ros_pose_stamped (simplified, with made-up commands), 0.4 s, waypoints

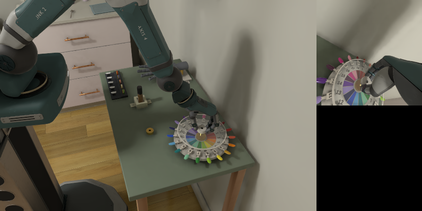R 594 -76 879, 0 0 -100, 99 -17 0, 22, tips 15 26 124, 21 64 126, 4 63 126. Base. Camera 374 -697 1517, 9 76 -64, 99 -13 -2
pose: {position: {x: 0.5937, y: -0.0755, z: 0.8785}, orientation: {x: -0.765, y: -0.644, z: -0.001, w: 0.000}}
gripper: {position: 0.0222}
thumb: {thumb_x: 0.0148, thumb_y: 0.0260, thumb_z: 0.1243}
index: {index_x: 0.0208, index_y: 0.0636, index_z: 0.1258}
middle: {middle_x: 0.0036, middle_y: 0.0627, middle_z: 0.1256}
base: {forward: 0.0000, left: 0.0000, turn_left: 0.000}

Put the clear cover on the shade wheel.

pose: {position: {x: 0.5934, y: -0.0756, z: 0.8745}, orientation: {x: -0.765, y: -0.644, z: -0.002, w: 0.001}}
gripper: {position: 0.0073}
thumb: {thumb_x: 0.0161, thumb_y: 0.0405, thumb_z: 0.1207}
index: {index_x: 0.0202, index_y: 0.0538, index_z: 0.1230}
middle: {middle_x: 0.0040, middle_y: 0.0580, middle_z: 0.1240}
base: {forward: 0.0002, left: 0.0000, turn_left: 0.000}
